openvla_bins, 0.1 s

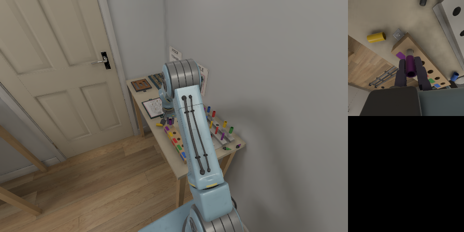R -30 35 871, 0 74 67, 100 4 -5, 17. Camera 664, 0 -75 -66

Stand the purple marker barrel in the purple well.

128 129 129 128 128 128 43
